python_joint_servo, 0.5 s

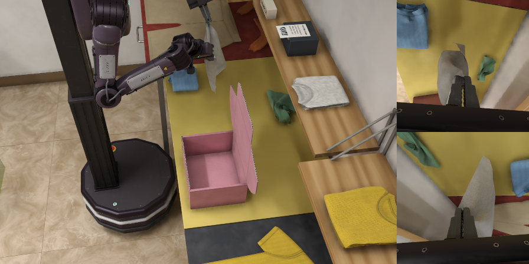R joints -14 9 -1 129 -61 -57 3, 434 -90 269, 56 40 -72, -81 42 -40, 2. L joints 89 55 -97 122 -58 -12 62, 462 105 318, 30 -34 -89, 95 3 31, 3. Torso joints 909. Base. Camera 153 -1455 1397, 11 65 -75, 98 -17 -1
right.servo_j([-0.246, 0.161, -0.017, 2.248, -1.065, -0.999, 0.055])
right.gripper.move(0.002)
left.servo_j([1.561, 0.960, -1.696, 2.125, -1.006, -0.214, 1.074])
left.gripper.move(0.003)
torso.move(0.909)
base.move(0.000, 0.000, 0.000)

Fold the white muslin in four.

right.servo_j([-0.094, 0.183, -0.001, 2.257, -1.321, -1.085, 0.232])
right.gripper.move(0.000)
left.servo_j([1.548, 0.916, -1.735, 2.123, -1.018, -0.295, 1.081])
left.gripper.move(0.005)
